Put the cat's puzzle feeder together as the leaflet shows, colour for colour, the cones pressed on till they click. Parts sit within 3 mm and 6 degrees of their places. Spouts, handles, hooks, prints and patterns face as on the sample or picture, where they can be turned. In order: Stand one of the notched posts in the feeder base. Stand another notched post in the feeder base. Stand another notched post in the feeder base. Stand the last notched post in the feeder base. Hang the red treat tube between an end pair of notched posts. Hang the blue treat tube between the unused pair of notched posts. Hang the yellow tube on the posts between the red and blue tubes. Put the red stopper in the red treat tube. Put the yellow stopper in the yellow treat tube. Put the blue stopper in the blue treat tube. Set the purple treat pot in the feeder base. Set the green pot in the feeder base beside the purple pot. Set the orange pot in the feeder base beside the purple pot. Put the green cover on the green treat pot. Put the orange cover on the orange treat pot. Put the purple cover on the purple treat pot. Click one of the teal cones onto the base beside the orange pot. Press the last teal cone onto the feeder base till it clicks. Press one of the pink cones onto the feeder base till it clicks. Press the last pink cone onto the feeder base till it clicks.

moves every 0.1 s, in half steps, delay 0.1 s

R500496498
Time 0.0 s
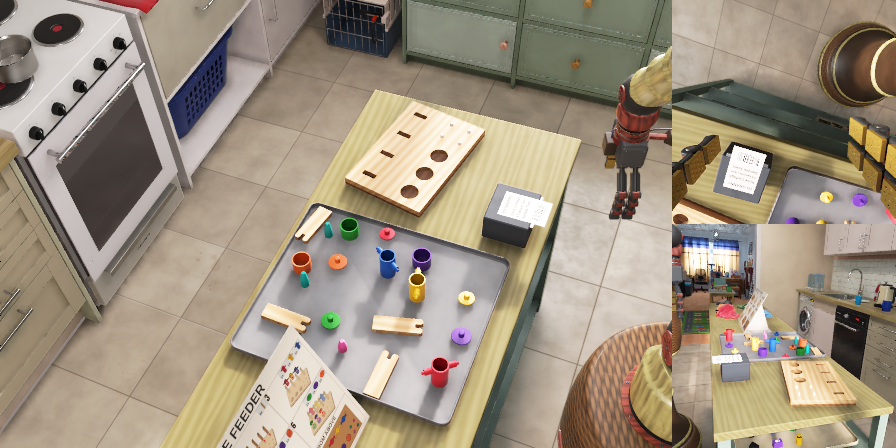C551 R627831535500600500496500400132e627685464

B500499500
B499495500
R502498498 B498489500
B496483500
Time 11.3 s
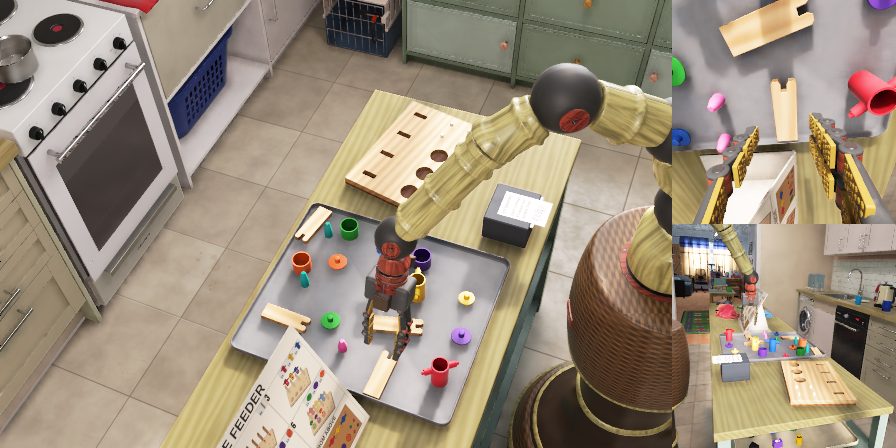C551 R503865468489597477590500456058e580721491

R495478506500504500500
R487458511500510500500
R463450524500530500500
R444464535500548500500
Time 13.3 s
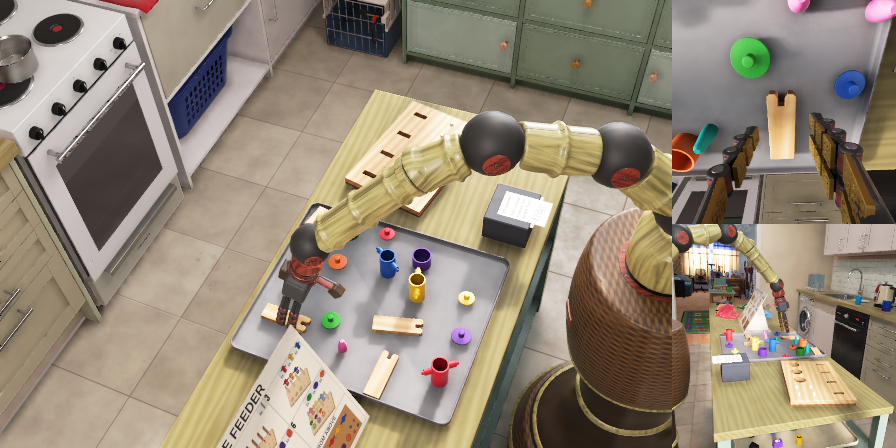C551 R452876497476597510459500409058e554747494

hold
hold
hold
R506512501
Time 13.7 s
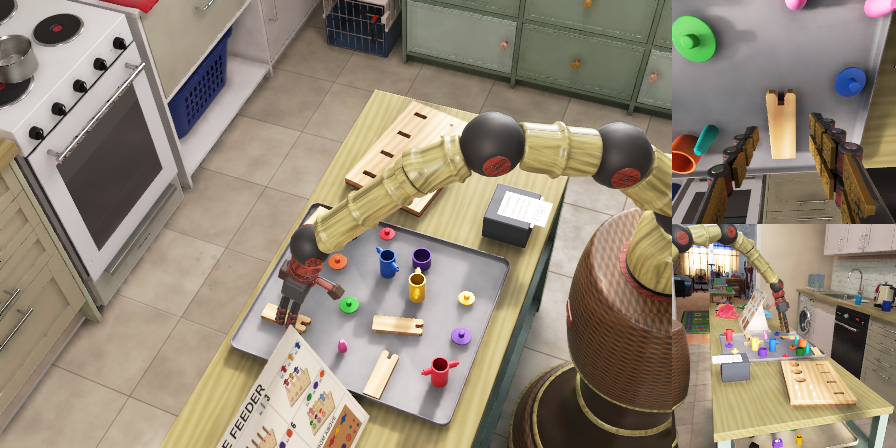C551 R452876497476597511459500409058e554747494

R510526501
R512538501
R506534501
R504528500
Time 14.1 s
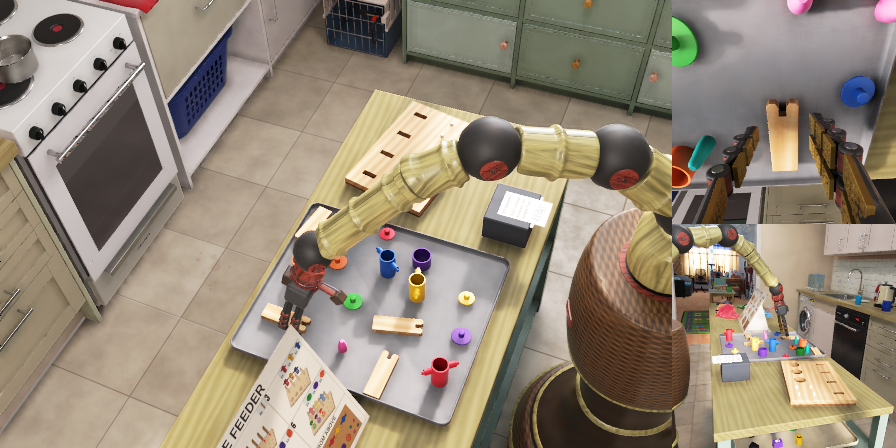C551 R453883497476597511459500409058e553751494

R502520502
R504510502
R502500502500500500500
hold
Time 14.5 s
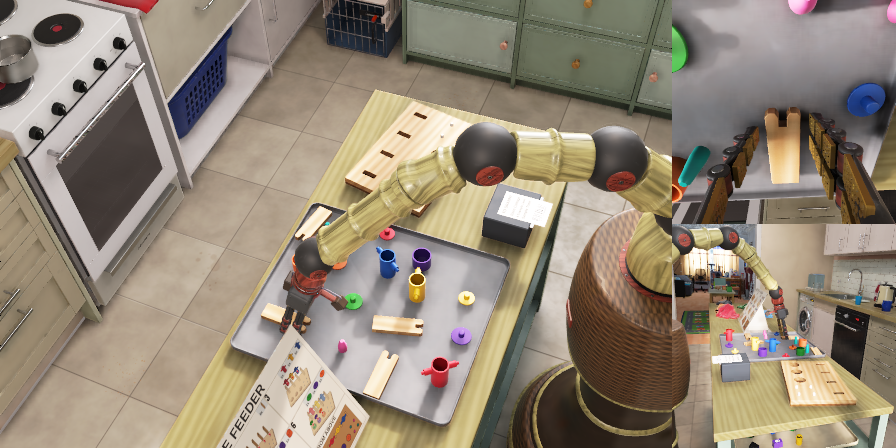C551 R453886497476597511459500409058e552753494

hold
R502498500500500500470
hold
hold
hold
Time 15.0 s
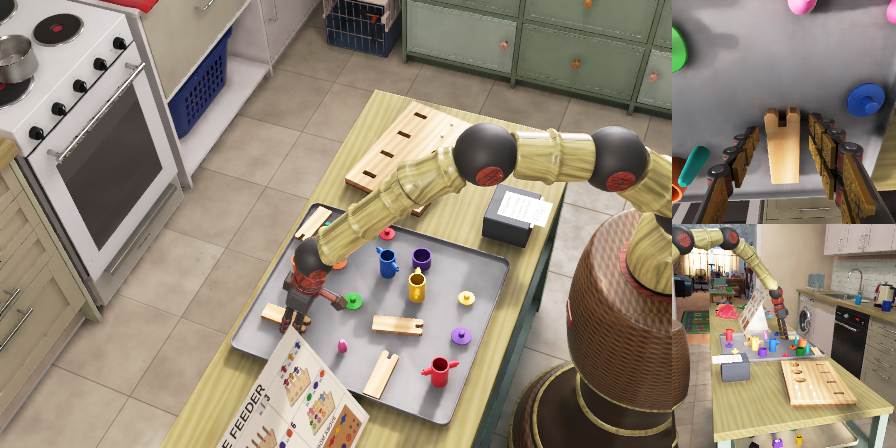C551 R453886497476597511459500409058e552753494

hold
hold
R504498504
hold
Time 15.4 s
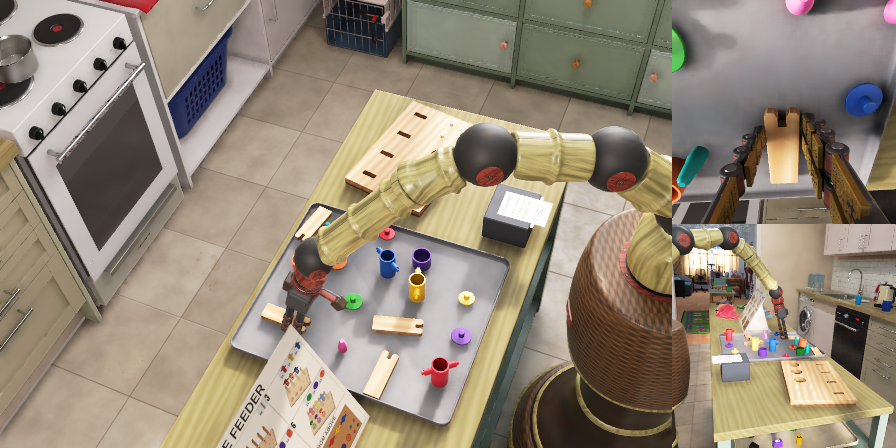C551 R453886496476597510459500409038e552753494

hold
hold
hold
hold
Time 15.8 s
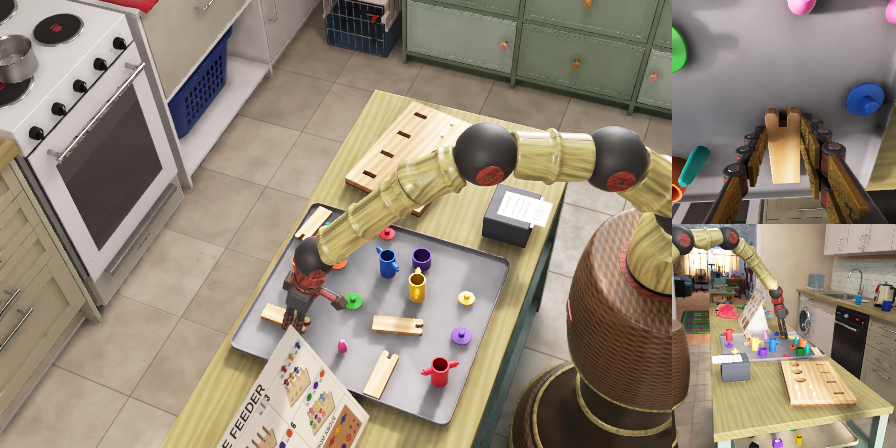C551 R453886497476597510459500409037e552753494

hold
hold
R505476509500498500500
R510450519500494500500
R520426544500486500500
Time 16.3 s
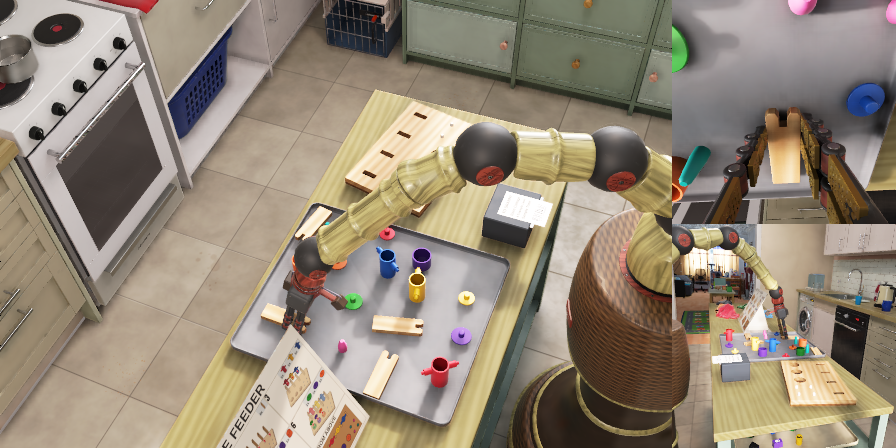C551 R454884497476597510460500408037e553749495

R535424570500480500500
R543434589500476500500
R546446599500474500500
R548458603500472498500
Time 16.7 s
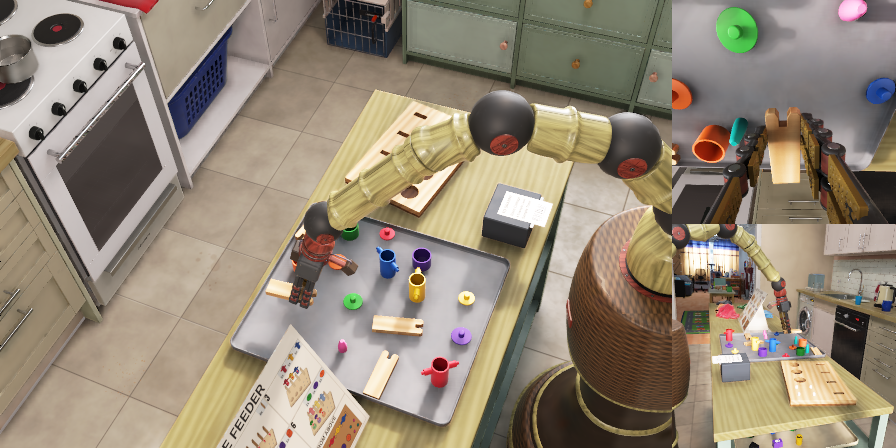C551 R460870512474596507474500403037e562737505

R550464606500472498500
R550468606502472500500
R551472608502472500500
R553476608502472500500
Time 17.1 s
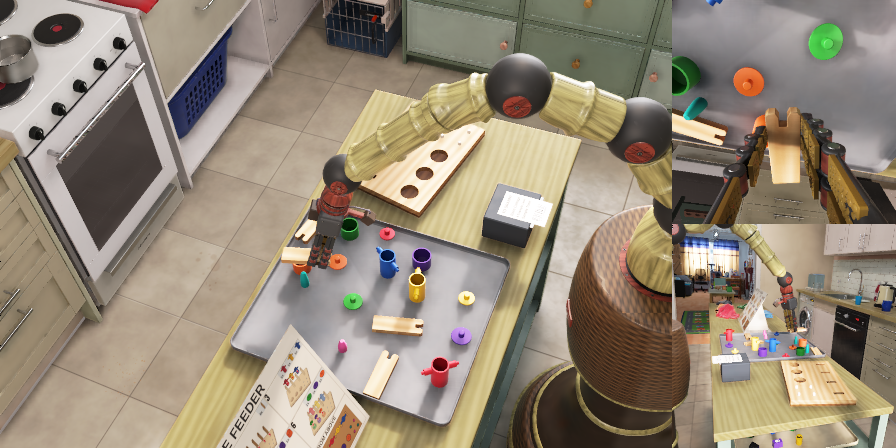C551 R470864533474596502493500400037e569730517

R553480608500472498500
R554484606501472492500
R552484606504472484500
R552486606507472469500
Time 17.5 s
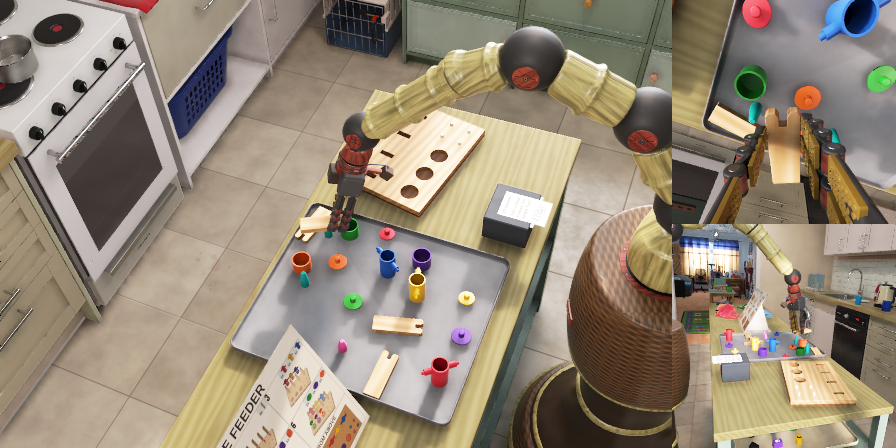C551 R480860555477597496513499401037e574729529

R554488606510472457500
R555490608515474449500
R557492608519474450500
R557490608521472450500
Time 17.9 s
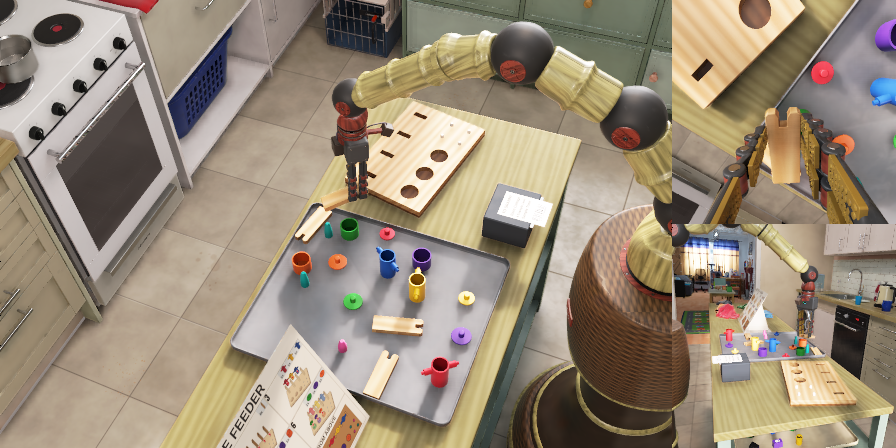C551 R490858577506600501532499405037e568738538

R557492608523472452500
R557492608527472452500
R557494608529472455500
R555494608531472455500
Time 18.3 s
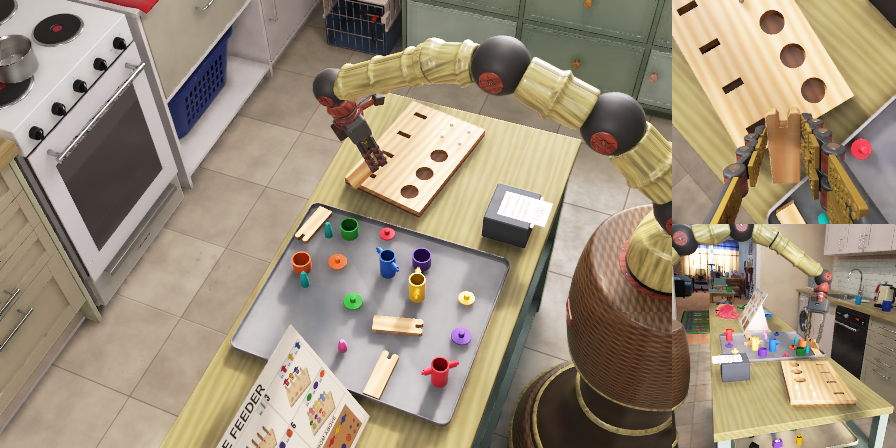C551 R502857600536591520550499413037e562751544

R553494610532472457500
R553496610536472457500
R553496610538472460500
R553498608540470462500
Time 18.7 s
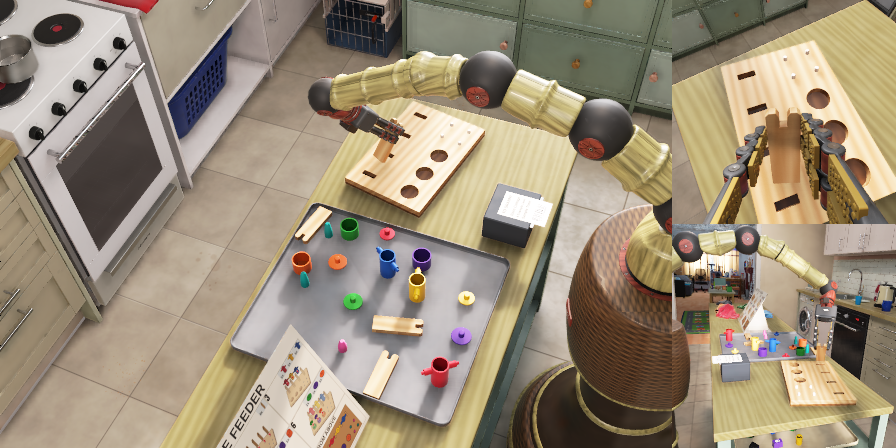C551 R512857623554571546565500424037e558762548

R551498608540470464500
R550502604540472466500
R545506597539474470500
R533510574532478477500
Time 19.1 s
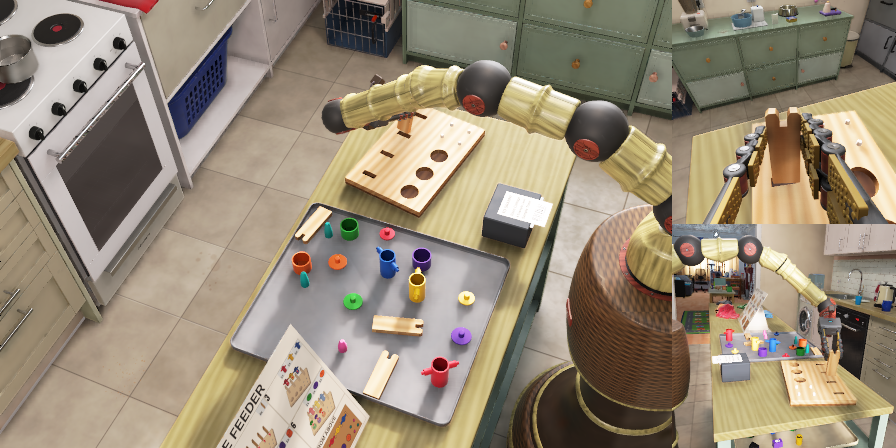C551 R522858645557542571578500437037e559772553

R521510548524482484500
R508502521515490491500
R502498504
R498494498502498500500
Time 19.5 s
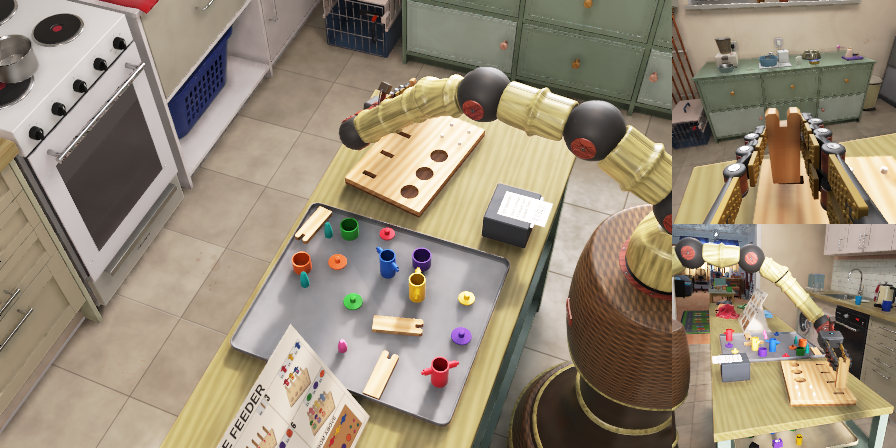C551 R526860655553526581583500445037e559777555

hold
hold
hold
hold
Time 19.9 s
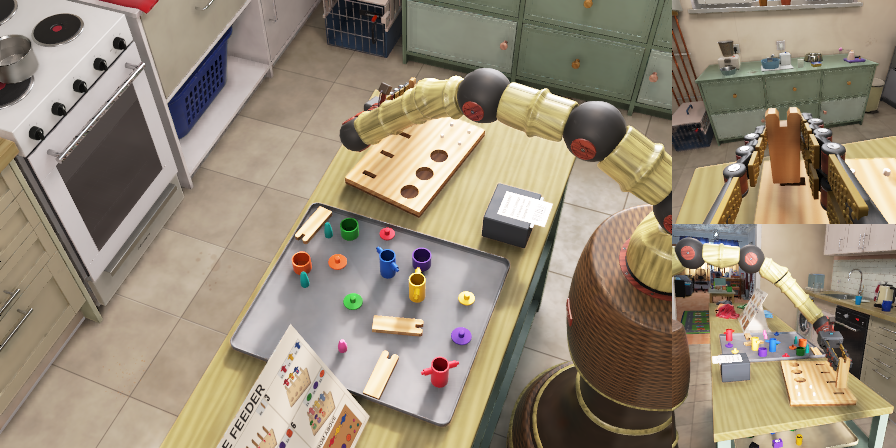C551 R526860655553526581584500445037e559776555

R503496494
R503494494
hold
hold
hold
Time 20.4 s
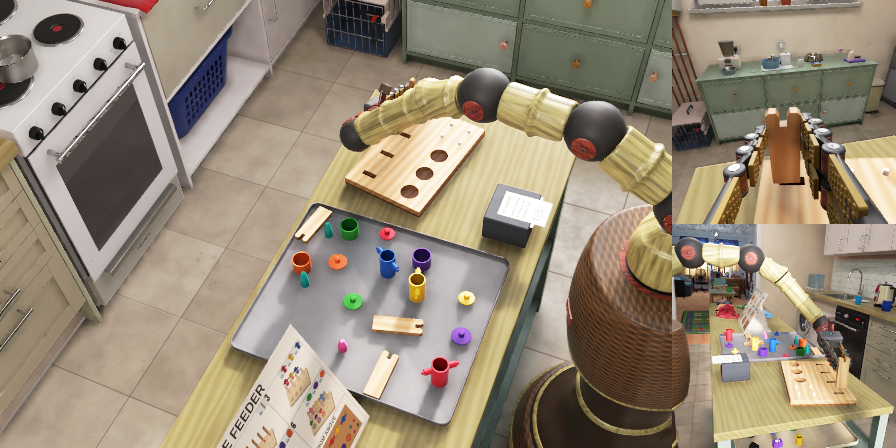C551 R526860654553526581584500445037e559776555

R510504499502502500500
R516512502502504500500
R518518502
R514514501500502500500
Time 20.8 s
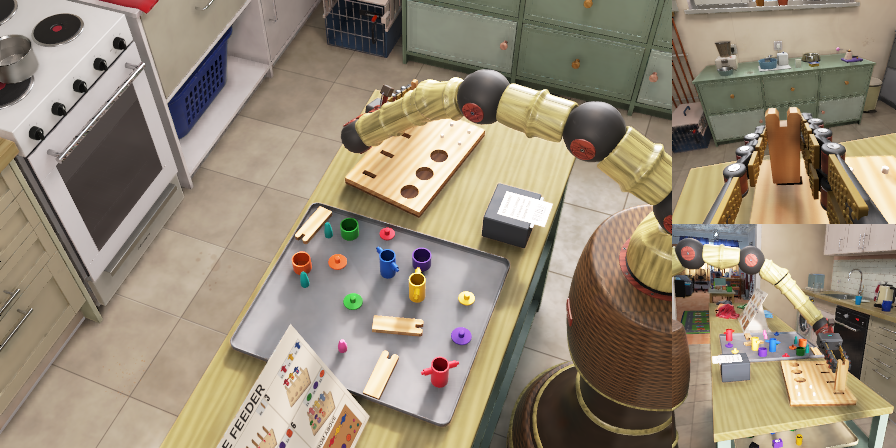C551 R528863655554525580583501444037e560778556

R510510499
R508508499
R504508496
R504512496
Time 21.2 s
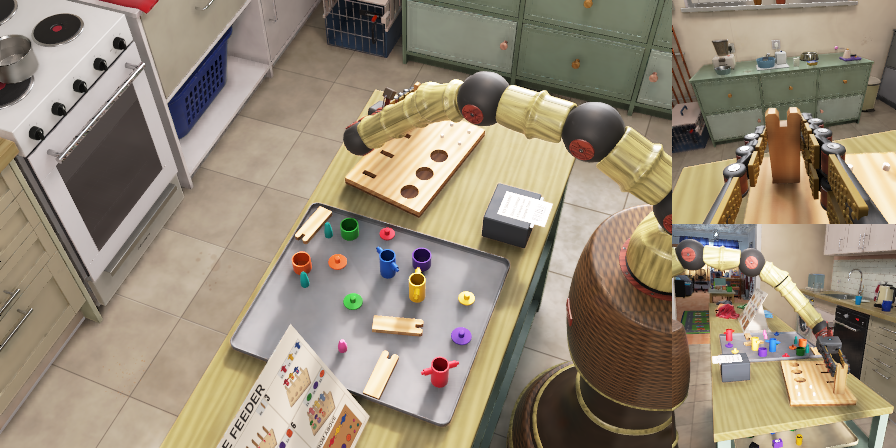C551 R529865655554525580583501444037e560780557

hold
hold
hold
R506510497498502502500
R507520495
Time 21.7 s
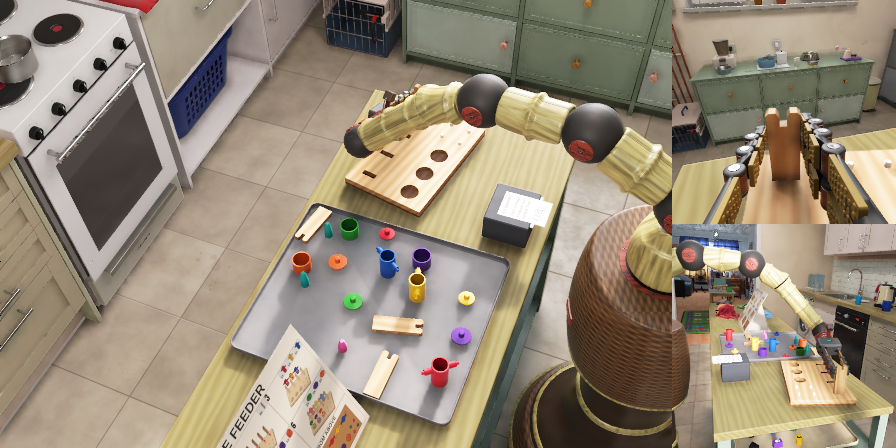C551 R529866655554525580583501444037e559781557

R509526495496500502500
R509526493
R509524495
hold
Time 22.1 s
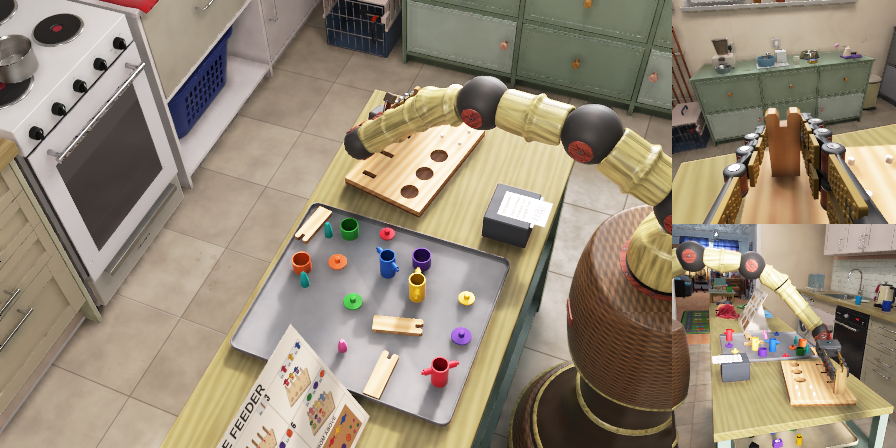C551 R529868655554525580583502444037e559783557

hold
R506512497496502502500
R504502498498502500500
R504500498
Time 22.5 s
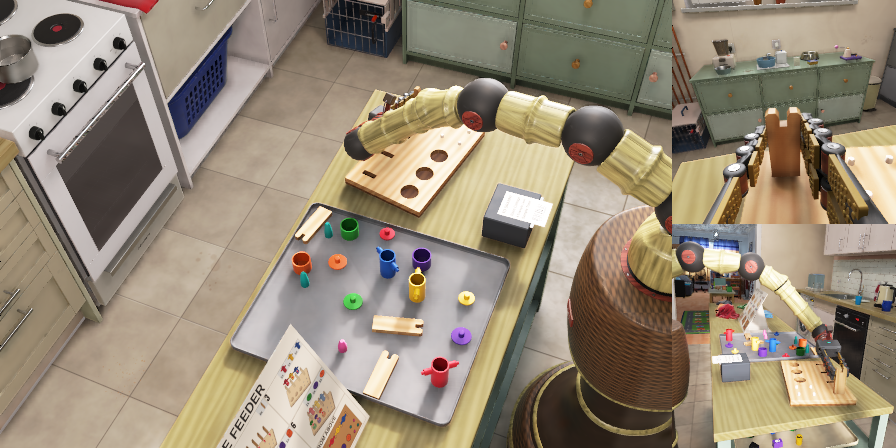C551 R529868655555525580582501443037e559784557

R504498498
hold
hold
R502494496500500500500
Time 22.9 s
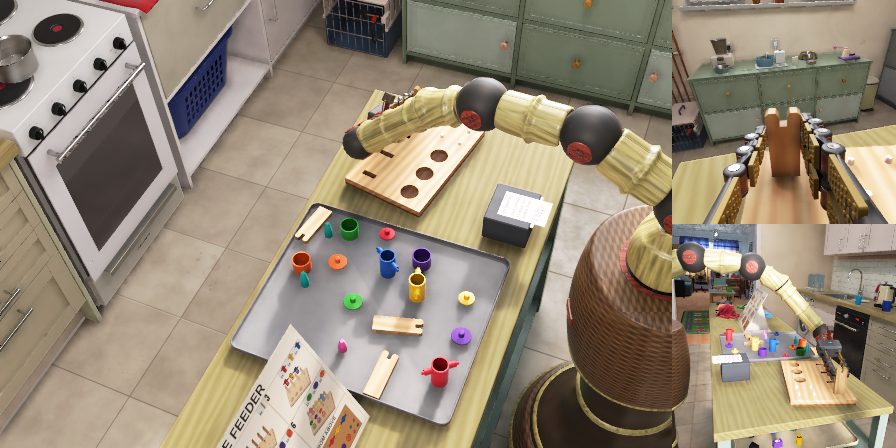C551 R529868655555525580582500443037e559783557

hold
hold
hold
R502494496500500500522
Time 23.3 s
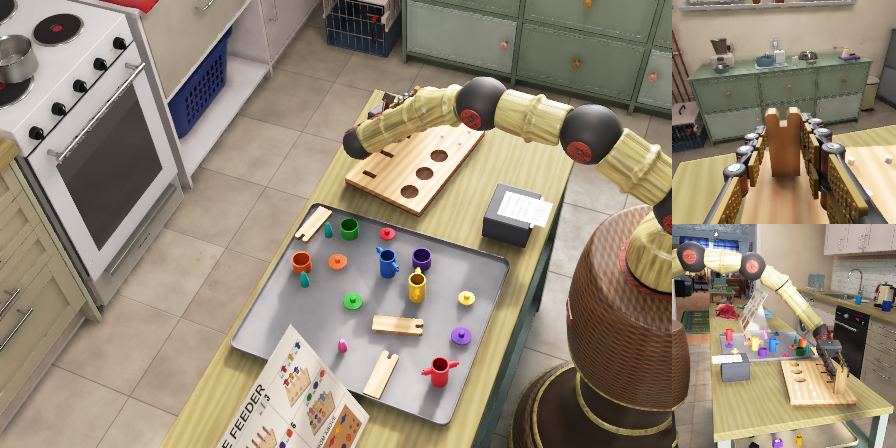C551 R529868655555525580582500443037e559783557

hold
hold
hold
hold
hold
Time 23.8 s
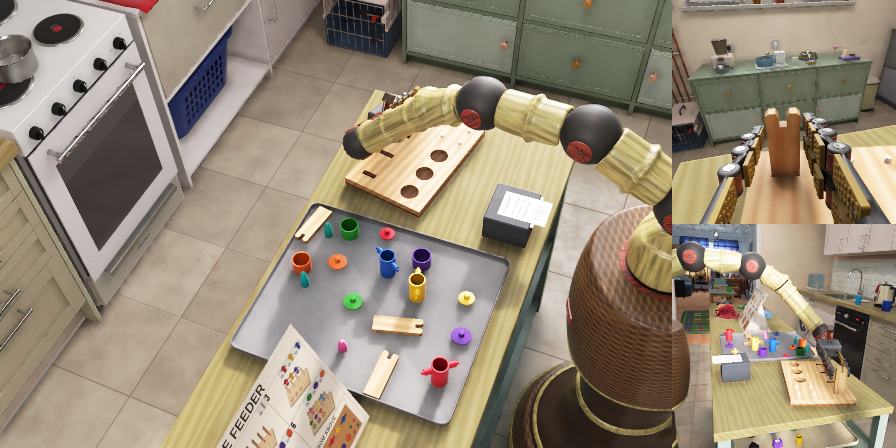C551 R529868655555525580582500443052e559783557

hold
hold
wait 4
R501492492
R496480476498500502500
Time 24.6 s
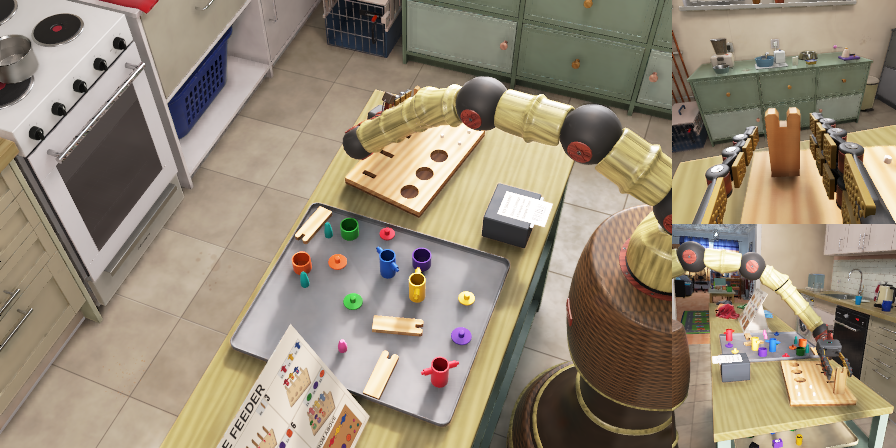C551 R529868655555525580582500443059e559783556

R491468453493498505500
R484462422487498511500
R480466399480498516500
R479472385476498516500
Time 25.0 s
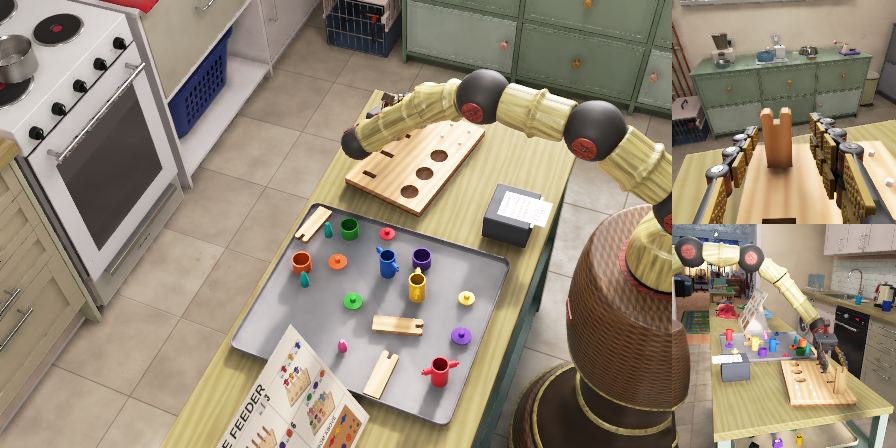C551 R526863644552533579583501444059e559768549

R482480384476498516500
R484486382474498516500
R484490384474500517500
R482490382474500517500
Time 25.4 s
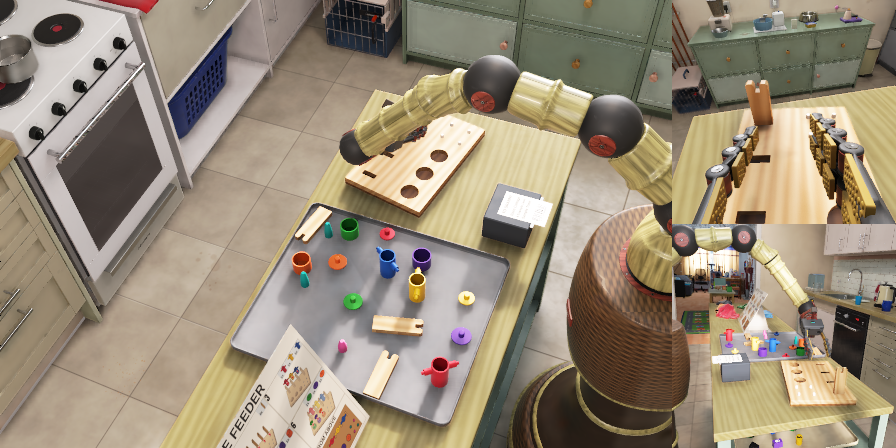C551 R523860620546550573585501447059e562751537

R482494380474500516500
R484494380474498516500
R484494380472498515500
R484494380472498515500
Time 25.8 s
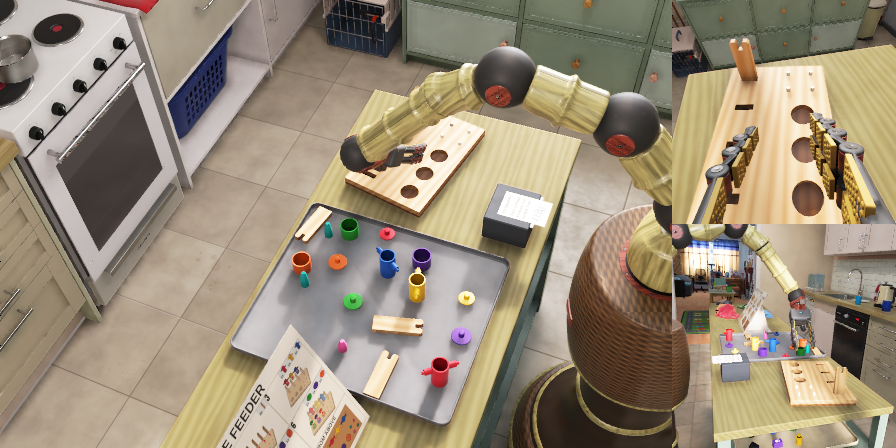C551 R519859597538567564585501448059e566739527

R484498380472498515500
R484500382474498516500
R484500380472498515500
R484500380472498515500
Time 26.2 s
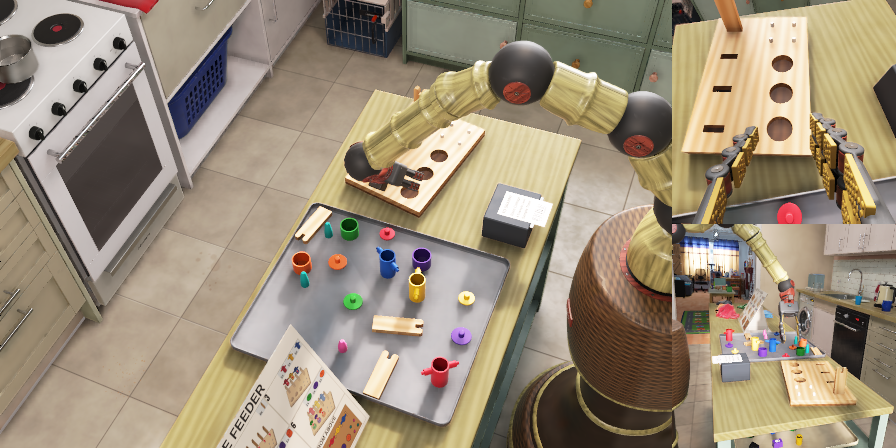C551 R516859573529580552586501449059e570730517

R484500380472498515500
R484502380472498515500
R484502380472498515500
R484502382472498515500
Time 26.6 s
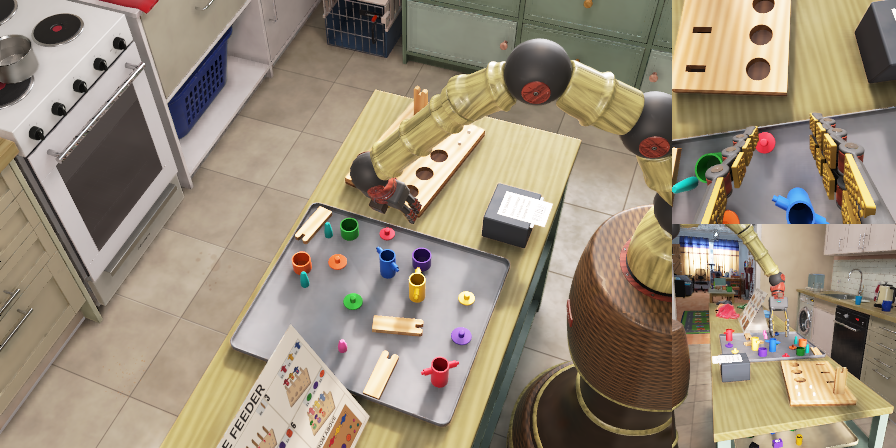C551 R513860548520591537587501451059e575723510

R484502382472498515500
R484504382473498513500
R484506382473498513500
R486506380473496513500
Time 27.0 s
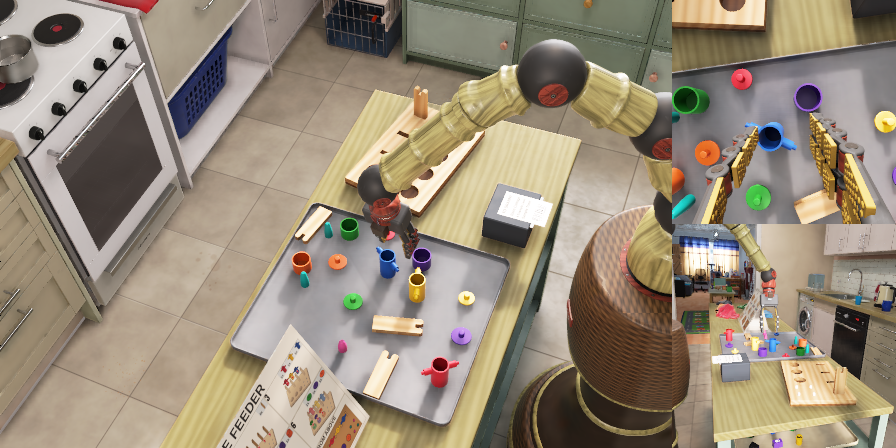C551 R510861524510597520588501452059e578720503

R486506380470496515500
R486506382470498515500
R486508384470498515500
R484508384473496513500
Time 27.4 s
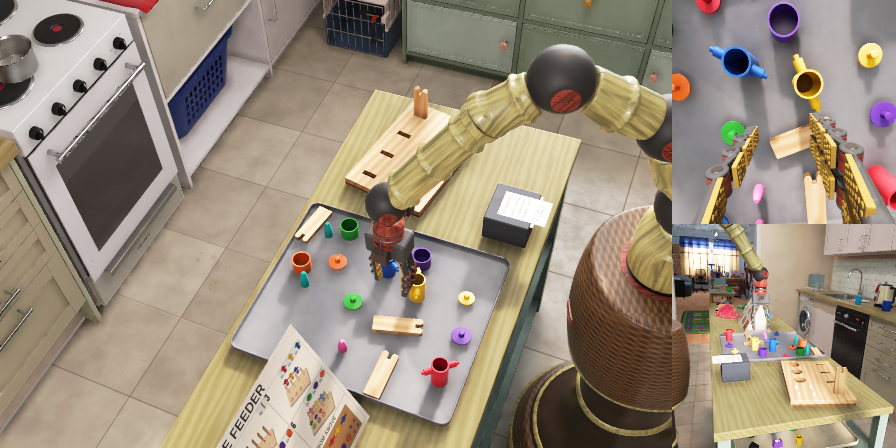C551 R508863500501600502589500454059e580718498

R484510384473496513500
R487512388473498513500
R490514402475498512500
R491512429481498510500
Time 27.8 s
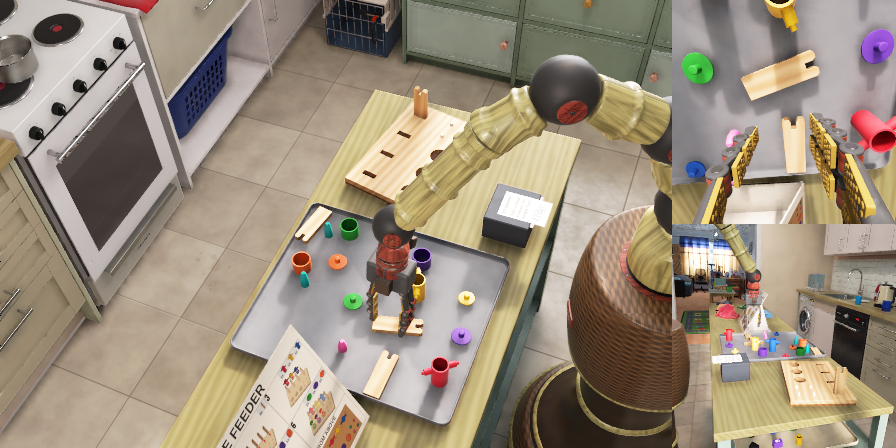C551 R505866477492599485589500455059e580719492

R494512455485498507500
R498506482
hold
hold
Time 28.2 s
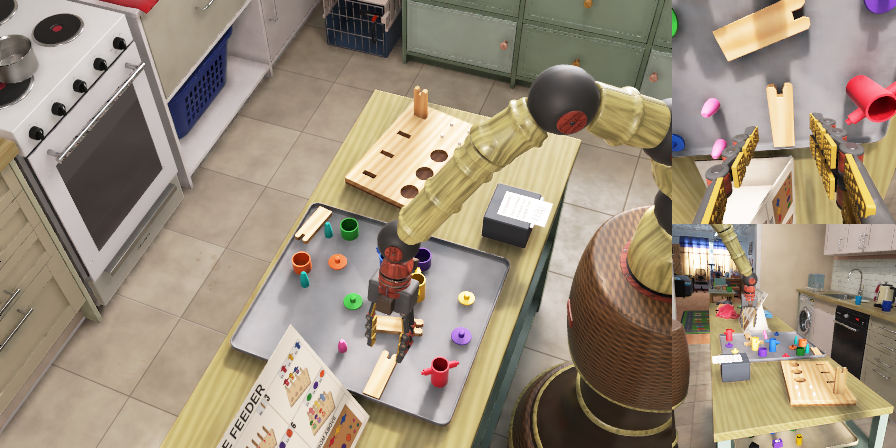C551 R504868468489597477590500456059e579721491

hold
hold
hold
R500498504
hold
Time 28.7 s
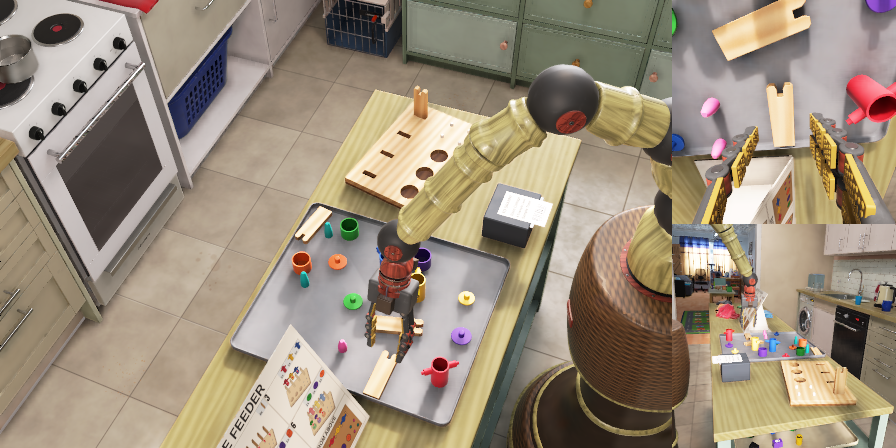C551 R504868468489597477590500456059e579721491

hold
hold
R499494494500506500500
R495492487498516496500
R495492487497532490500
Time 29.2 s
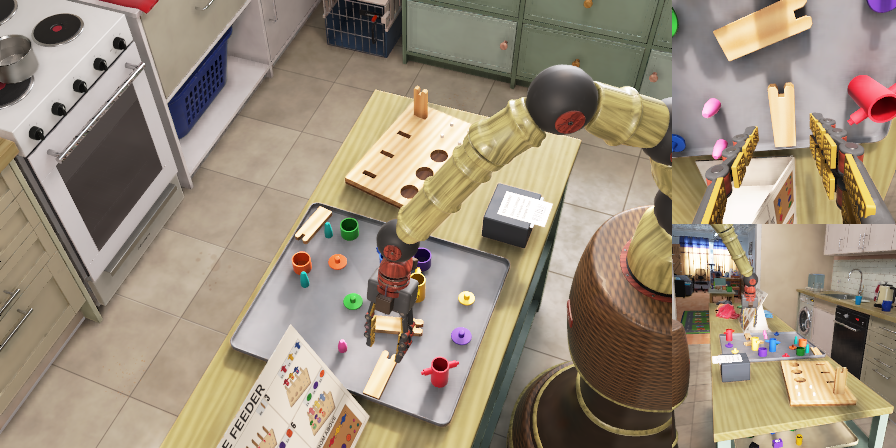C551 R503868468489597477589499454059e579721491

R497494492498546484500
R498496496498554482500
R500498496500556482500
R498496496500558482500
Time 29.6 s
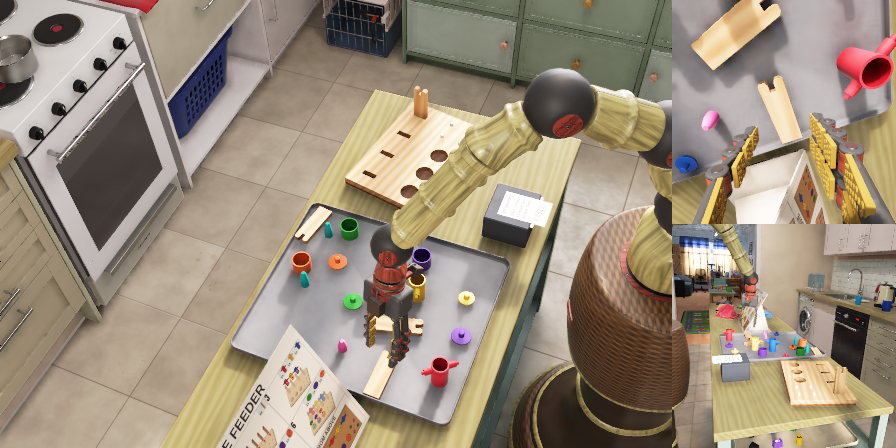C551 R502867466492597479569490428059e577722489

R501496494502558482500
R499496494502558482500
R501498494504558482500
R498496496506558482500
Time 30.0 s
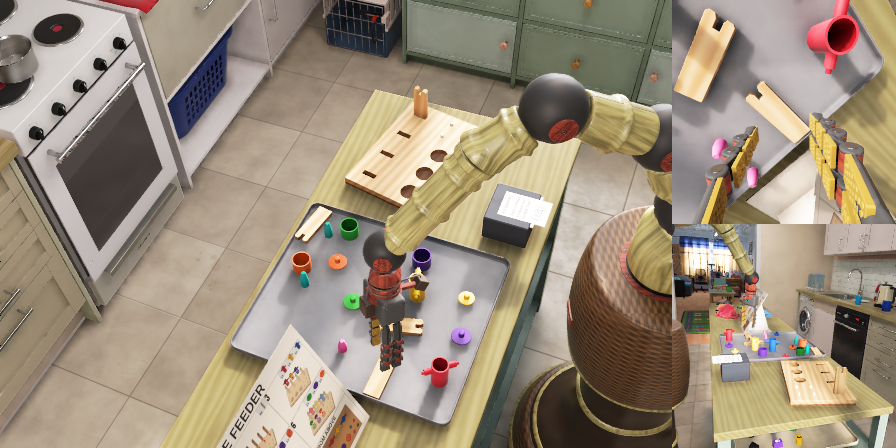C551 R502868464497598483533484407059e574723487

R496496496506558484500
R498498496507560487500
R500496496509560487500
R501496494509560489500
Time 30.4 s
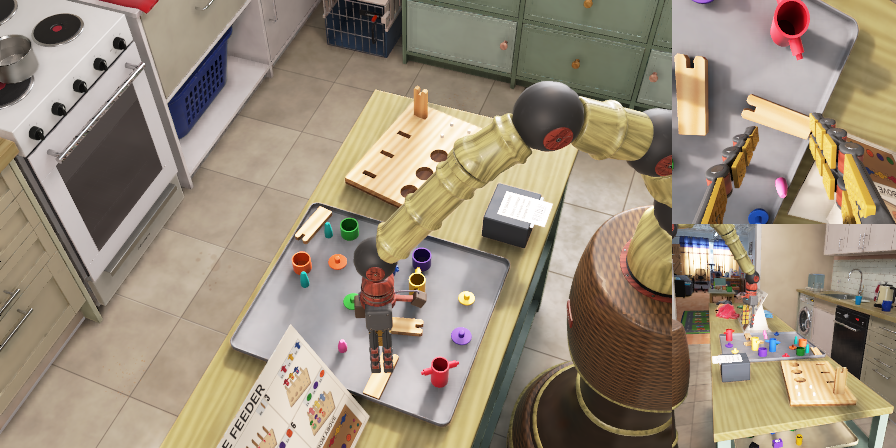C551 R501868463502599488490488401059e572724484

R499496494509558489500
R499496494511558491500
R498496496513560491500
R498498496513560493500
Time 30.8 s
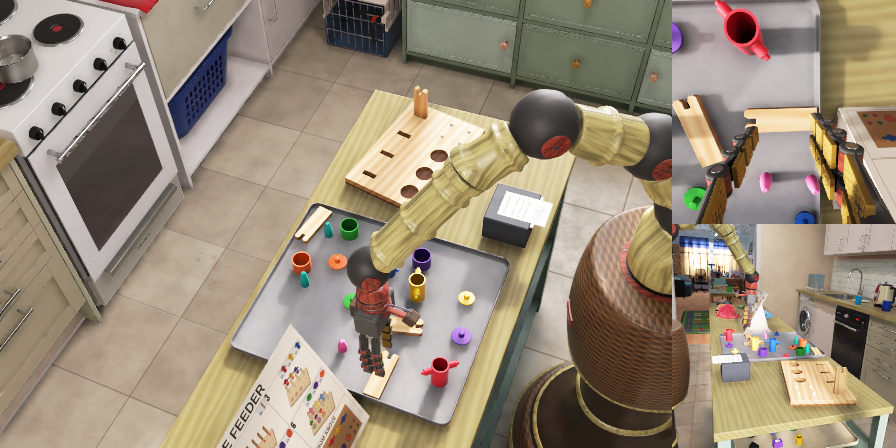C551 R500867462505600494451498413059e571726481

R498496496515560495500
R498496496515560495500
R499496494516560498500
R499496494516560500500
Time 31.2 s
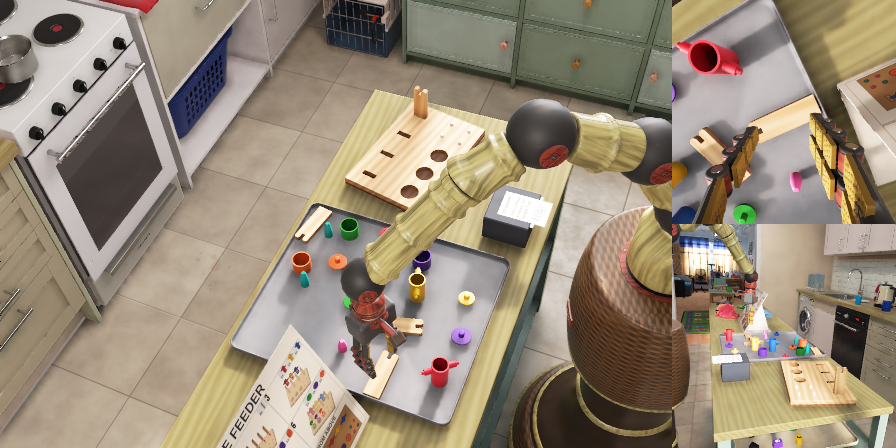C551 R500867461508600502419508442059e569728478

R501498494516560502500
R498498496518560502500
R500498496518560504500
R498496496519560506500
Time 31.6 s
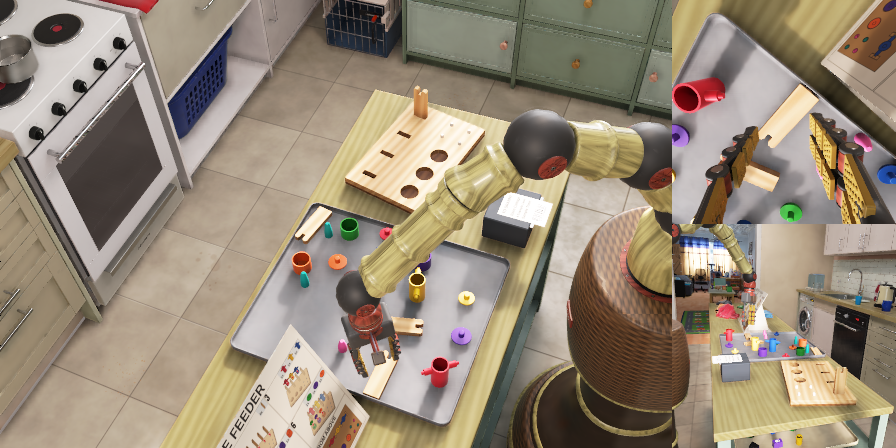C551 R499868459510599511403512481059e568730474

R498496496519558508500
R498498496519556508500
R500498498517552510500
R500498500515542510500
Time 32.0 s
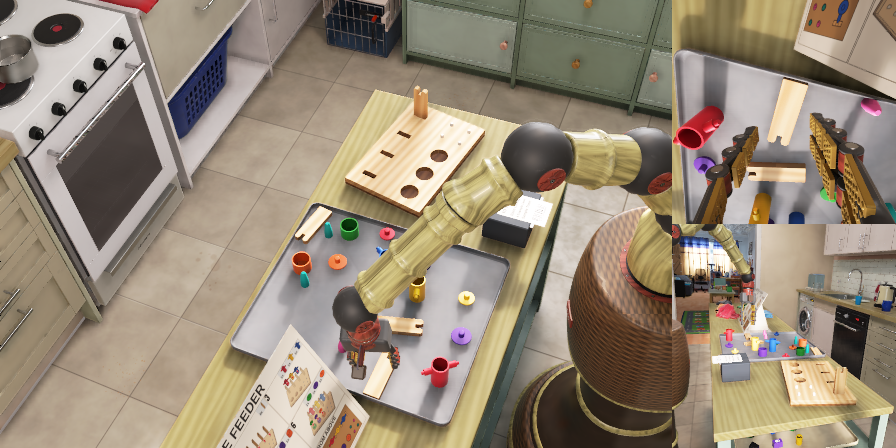C551 R498868458511597520403506523059e567733470

R502500500509530507500
R502500500506516503500
hold
hold
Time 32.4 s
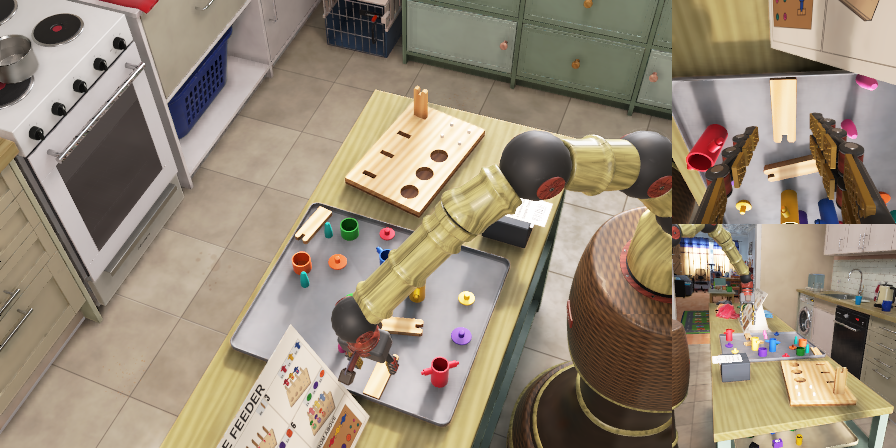C551 R498868458511596524409501541059e567734469

hold
hold
hold
R504496502
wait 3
R505492511496492500500
R508490517492482495500
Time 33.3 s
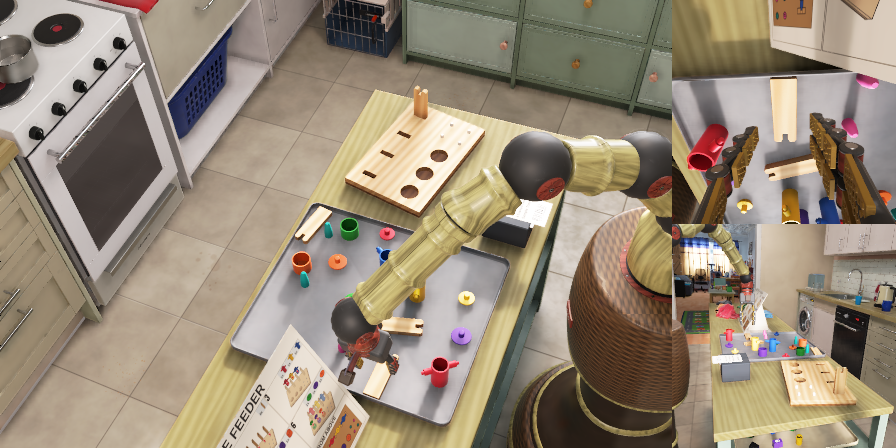C551 R498868458511596524408501540059e567734469

R508492517487466493500
R507496511483452490500
R505496509481444490500
R505496509481442492500
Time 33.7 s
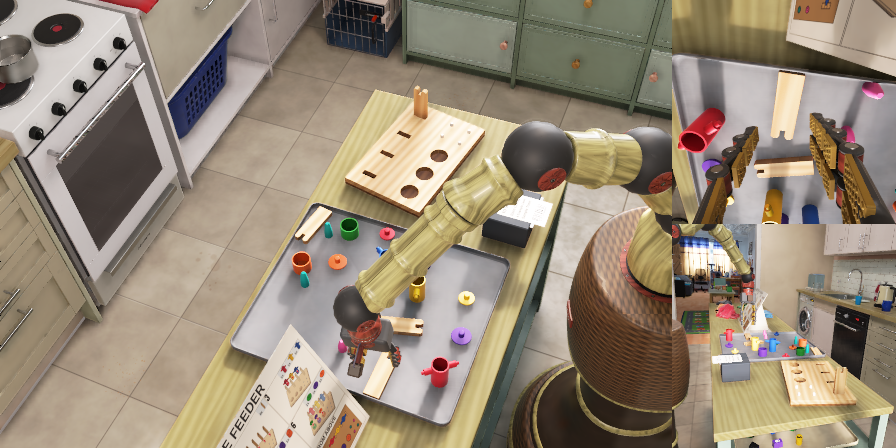C551 R499867460511598518401509514059e568731473

R505496509481440494500
R505496509480440496500
R503494508480440496500
R505496509480440498500
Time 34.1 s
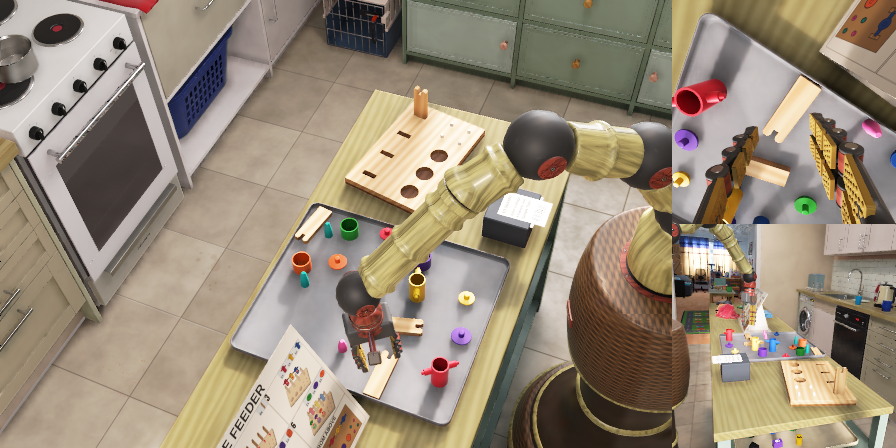C551 R500867462510599509405512471059e569729477

R505496509482440500500
R505496509484440502500
R505496507483440504500
R507498509483440504500
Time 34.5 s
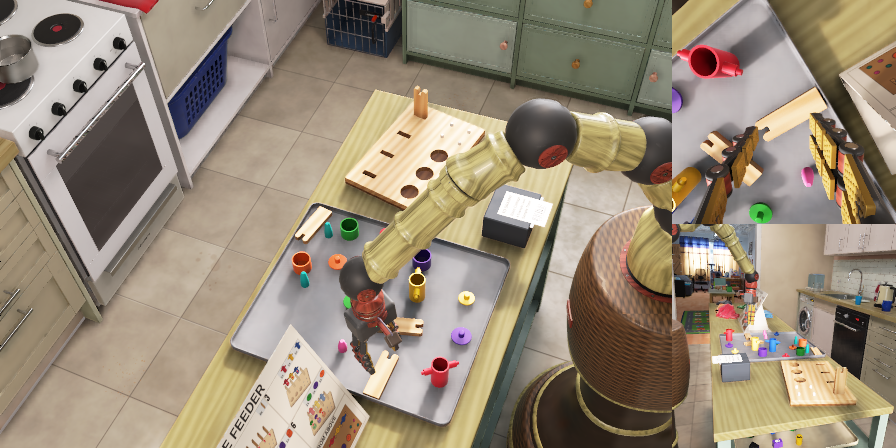C551 R500867463508600500426506433059e570727481

R505496509485440507500
R503494508487440509500
R503496508487440509500
R505498511487440509500
